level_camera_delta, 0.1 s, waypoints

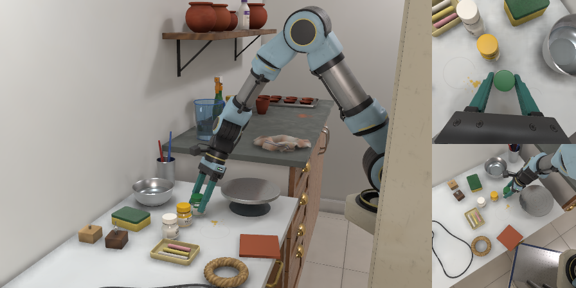R -54 518 1100, -36 91 -21, -50 0 86, 45. Camera 549, 0 29 96, 100 -1 0

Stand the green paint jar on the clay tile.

R501501500500500501493
